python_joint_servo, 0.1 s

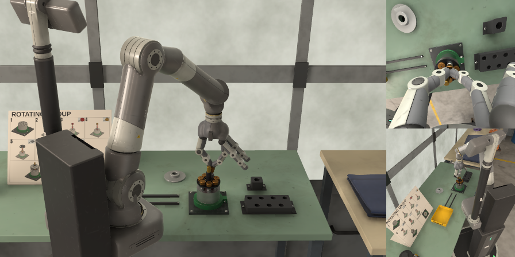R joints -12 12 -5 117 -15 60 45, 506 59 169, 0 0 -100, 58 -81 1, 0, tips 0 -12 176, 30 124 158, 0 6 177, -30 124 158. Torso joints 760. Camera -634 -1078 1088, 61 66 -44, 74 -67 1
arm.servo_j([-0.217, 0.201, -0.090, 2.036, -0.267, 1.054, 0.782])
arm.gripper.move(0.000)
arm.move_thumb(0.000, -0.012, 0.176)
arm.move_index(0.030, 0.124, 0.158)
arm.move_middle(0.000, 0.006, 0.177)
arm.move_ring(-0.030, 0.124, 0.158)
torso.move(0.760)

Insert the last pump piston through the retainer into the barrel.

arm.servo_j([-0.214, 0.234, -0.088, 2.056, -0.244, 0.995, 0.795])
arm.move_thumb(0.000, -0.006, 0.173)
arm.move_index(0.030, 0.117, 0.164)
arm.move_middle(0.000, -0.002, 0.174)
arm.move_ring(-0.030, 0.118, 0.163)
